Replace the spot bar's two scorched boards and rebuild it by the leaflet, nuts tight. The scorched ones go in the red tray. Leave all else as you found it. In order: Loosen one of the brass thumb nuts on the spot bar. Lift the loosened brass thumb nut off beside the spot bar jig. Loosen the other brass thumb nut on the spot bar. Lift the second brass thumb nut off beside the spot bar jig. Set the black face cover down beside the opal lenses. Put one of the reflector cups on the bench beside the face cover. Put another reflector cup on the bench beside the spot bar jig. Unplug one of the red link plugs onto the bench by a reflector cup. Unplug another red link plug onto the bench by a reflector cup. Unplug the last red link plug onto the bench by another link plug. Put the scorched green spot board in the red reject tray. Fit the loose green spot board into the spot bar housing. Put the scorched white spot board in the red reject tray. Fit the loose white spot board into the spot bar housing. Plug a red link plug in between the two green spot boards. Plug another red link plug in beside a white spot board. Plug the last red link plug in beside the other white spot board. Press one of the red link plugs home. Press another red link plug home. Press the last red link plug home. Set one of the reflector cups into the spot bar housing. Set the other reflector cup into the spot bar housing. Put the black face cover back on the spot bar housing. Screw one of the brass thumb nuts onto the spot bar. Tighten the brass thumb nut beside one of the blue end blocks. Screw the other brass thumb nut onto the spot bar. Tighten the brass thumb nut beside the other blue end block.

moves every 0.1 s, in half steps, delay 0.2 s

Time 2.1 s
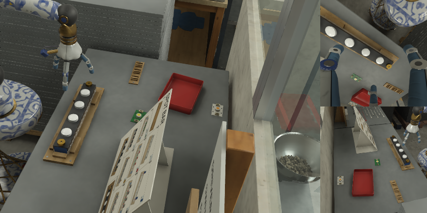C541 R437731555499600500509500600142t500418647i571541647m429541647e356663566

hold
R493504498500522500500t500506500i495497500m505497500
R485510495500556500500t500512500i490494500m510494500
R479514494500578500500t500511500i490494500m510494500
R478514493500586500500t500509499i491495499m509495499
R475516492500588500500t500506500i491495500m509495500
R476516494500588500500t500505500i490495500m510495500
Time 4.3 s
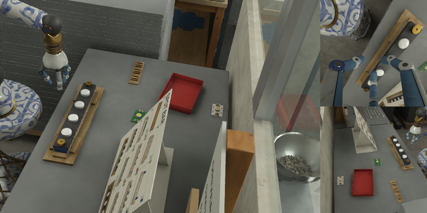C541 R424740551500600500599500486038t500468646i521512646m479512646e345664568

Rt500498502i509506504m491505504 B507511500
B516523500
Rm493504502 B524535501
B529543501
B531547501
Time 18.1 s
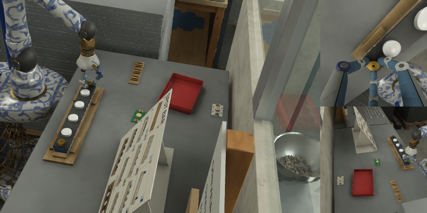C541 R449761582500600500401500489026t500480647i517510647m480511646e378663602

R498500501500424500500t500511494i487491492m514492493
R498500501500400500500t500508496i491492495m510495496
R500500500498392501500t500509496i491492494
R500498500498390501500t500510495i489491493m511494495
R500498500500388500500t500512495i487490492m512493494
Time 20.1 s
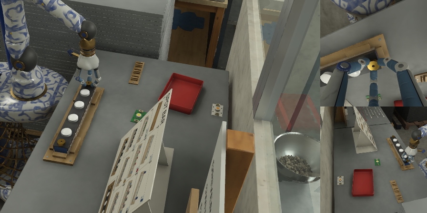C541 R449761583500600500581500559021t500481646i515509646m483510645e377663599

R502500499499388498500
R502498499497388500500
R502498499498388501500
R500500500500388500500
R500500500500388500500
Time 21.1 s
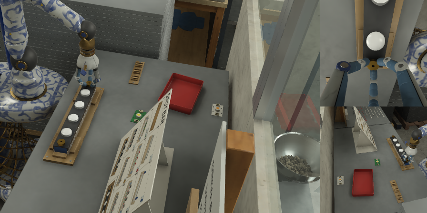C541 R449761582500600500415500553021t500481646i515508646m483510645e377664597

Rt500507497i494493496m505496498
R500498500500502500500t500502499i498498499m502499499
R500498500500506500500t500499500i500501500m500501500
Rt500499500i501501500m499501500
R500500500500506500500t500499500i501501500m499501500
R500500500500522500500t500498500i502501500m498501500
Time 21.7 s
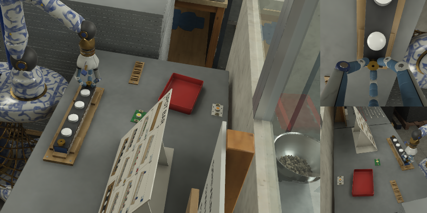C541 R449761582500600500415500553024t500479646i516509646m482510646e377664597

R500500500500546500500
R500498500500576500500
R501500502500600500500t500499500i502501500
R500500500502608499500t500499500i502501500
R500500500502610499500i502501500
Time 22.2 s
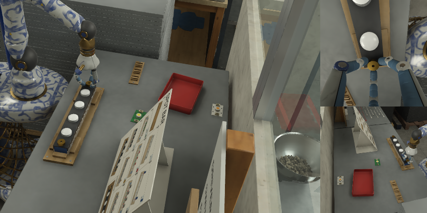C541 R449760582500600500439500579029t500477646i518511646m480512646e377663597

R500498500501612502500t500499500m499500500
R500500500501612502500i501501500
R500500500502612499500
R500500500502612499500
R500500500500612500500
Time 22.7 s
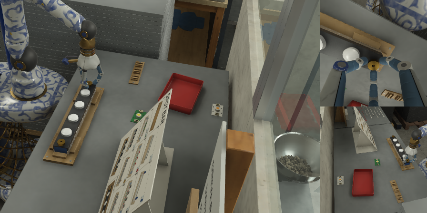C541 R449761582500600500536500593032t500476646i521512646m479512646e377663598

R502500499500612500500
R500498500502610499500
R500500500502610499500
R500500500503612500500
R500500500503614500500
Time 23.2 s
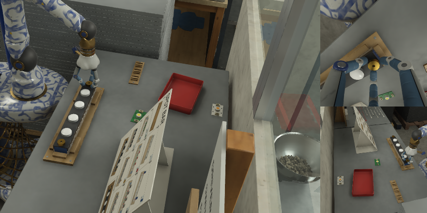C541 R449760582500600500599500516033t500476646i521512646m479512646e377663599

R500500500500614500500
R500500500500610500500
R500498500502612499500
R500498500502612499500
R500500500500612500500
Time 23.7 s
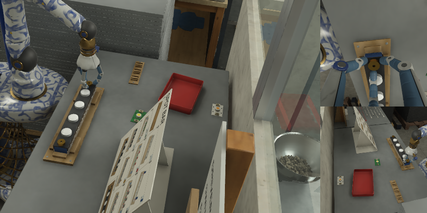C541 R449761582500600500563500422033t500476646i521512646m479512646e378663600

R500500500500612500500
R500500500502610499500
R499500498502610499500
R500500500500612500500
R500500500500612500500
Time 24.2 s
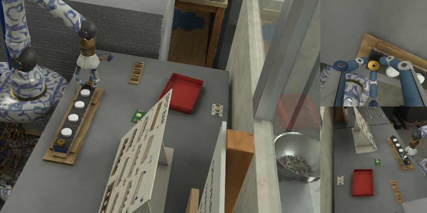C541 R449761583500600500464500407033t500476646i521512646m479512646e378663601

R500500500500612500500
R500498500502604499500
R500498500502566499500
hold
hold
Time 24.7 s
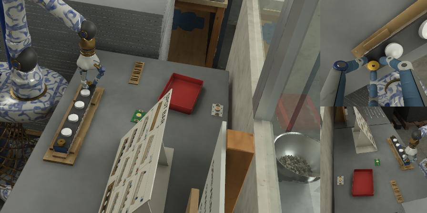C541 R449761582500600500404500473033t500476646i521512646m479512646e378663602

hold
R500500500500496500500t500505500i496498500m503498500
R500502500500494500500
Rt500505500i496498500m504498500
R500500500498494501500t500499500i496497500m504498500
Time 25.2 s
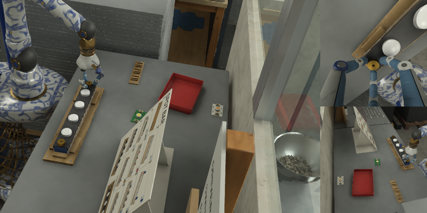C541 R449760582500600500400500491031t500477646i520512646m479511646e378663602

R500500500498478501500t500499500i496497500
R500500500500454500500t500503499i498499499m502499499
R500500500500424500500t500508497i492495496m508496496
R500500500500400500500t500509497i492494495m509496496
R500498500500392500500t500509496i491492494m510495495
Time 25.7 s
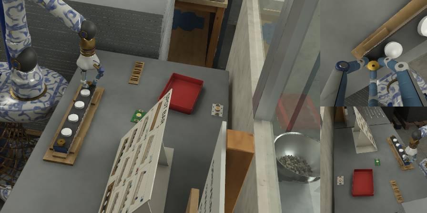C541 R449761582500600500404500472024t500479647i516511647m482509647e378663602

R500498500500388500500t500510496i489491494m511494495
R500498500498388501500t500511496i488490493m512493494
R500498500498388501500t500512495i487489492m514492493
R500498500500388500500i486489491m514492492
R500498500500388500500t500512494
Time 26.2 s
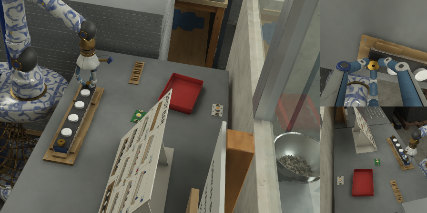C541 R449761582500600500470500405021t500481646i515511646m484509646e378663601

R498498501500388500500
R500498503500388500500
R500498500500388500500
R500498500497388500500
R500498500497388500500
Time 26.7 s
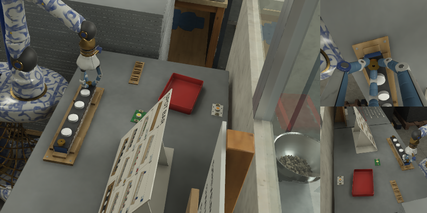C541 R449761582500600500568500426021t500482646i515511646m484509646e378663600

R500498500500388500500i487488492
R500498500500388500500
R498498501498388501500
R498498501498388501500
R500498500500388500500
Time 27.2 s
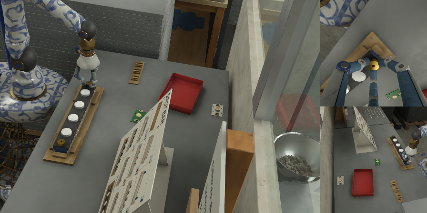C541 R449761582500600500598500522021t500481646i515511646m484509646e377663599

R500498500500388500500
R500498500497388500500
R500498500497386500500
R500498500500388500500
R502498499500388500500t500513494i488487492
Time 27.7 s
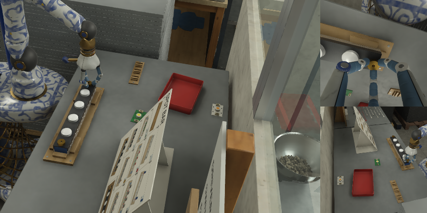C541 R449761583500600500530500595021t500481646i515511646m484509646e377663598

R502498499500388500500
R500498500500388500500
R499498498499396498500
R499498498499434498500
R500498500500476500500
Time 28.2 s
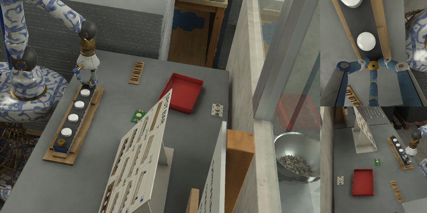C541 R449761583500600500433499574021t500481646i515511646m484509646e377663597

hold
Rt500509496i493490495m509495495
hold
hold
Ri492491495
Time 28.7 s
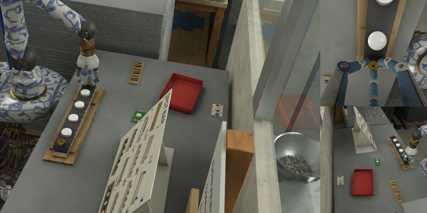C541 R449761583500600500414500552021t500481646i515510646m484509646e377664597

R500496497
hold
Rt500510496i491491495m510494495
R500498500t500511495i489490494m512493494
Rt500513494i488489493m513492493
Rt500506498i494494497m507496497
R500496500500504500500t500499500i501500500m499500500
R500496500500506500500m499501500
Rt500499500i501501500m498501500
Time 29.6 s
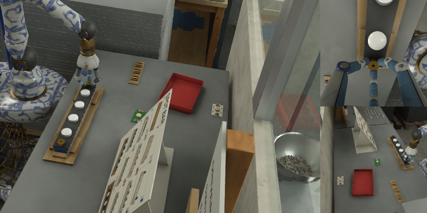C541 R449761583500600500415500552022t500481646i515510646m484509646e377664597

R500498500500512500500t500498500i501501500
R500500500500534500500t500498500i502501500m498501500
R499500498500562500500
R499500498500588500500t500499500i502501500
R500500500500604500500t500499500i502500500m498501500
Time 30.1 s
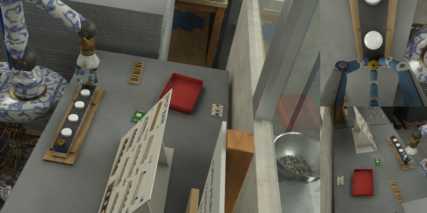C541 R449760583500600500427500568028t500477647i518512647m481511646e376663597

R500500500501612502500t500499500i502500500
R500500500503612500500t500499500
R500500500502612499500
R500498500500612500500
R500498500500612500500
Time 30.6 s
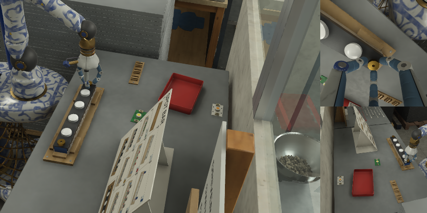C541 R449760582500600500516500599032t500476647i521512647m479512646e377663598

R500500500500610500500
R500500500502610499500
R500500500502612499500
R500500500503612500500
R500500500503612500500
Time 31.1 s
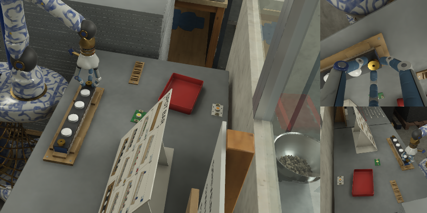C541 R449760582500600500593500536032t500476647i521512647m479512646e377663599

R502500499500612500500
R500500500500612500500
R500500500502612499500
R500498500502612499500
R500498500500610500500
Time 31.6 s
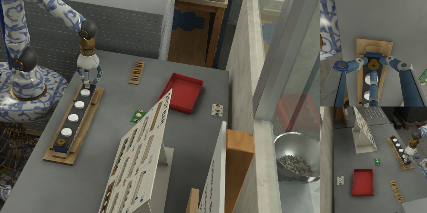C541 R449760582500600500577500437032t500476647i521512647m479512646e377663600

R500500500500612500500
R500500500502612499500
R500500500502612499500
R500500500500610500500
R500500500500610500500
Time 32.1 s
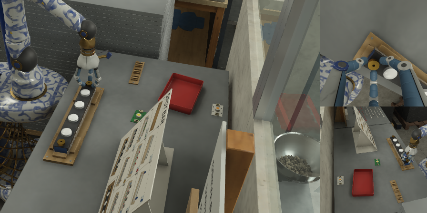C541 R449760582500600500485500401032t500476647i521512647m479512646e378663601

R500498500502612499500
R499498498502612499500
R500500500500612500500
R500500500500586500500
R500500500500542500500
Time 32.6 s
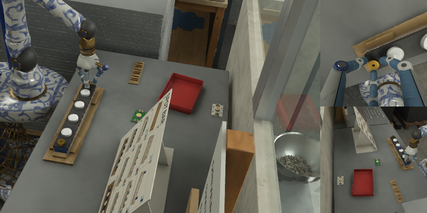C541 R449760582500600500407500463032t500476647i521512647m479512646e378663602

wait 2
R500500500500500500500
hold
R500500500500498500500t500505500i496497500m503498501
R500500500500494500500
Rt500505500i496497500m504498500
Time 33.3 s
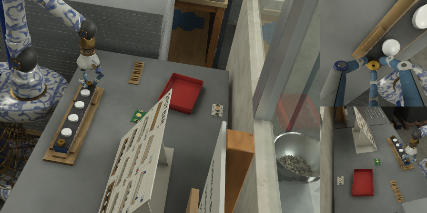C541 R449760582500600500400500492032t500476647i521512647m479512646e378663602

Rt500501500i495497500m505497500
R500500500500486500500t500502499i498499499m502499499
R500500500500466500500t500507497i493496496m507496496
R500500500500438500500t500512495i487492493m513493493
R500500500500412500500t500514494i484489491m517491491
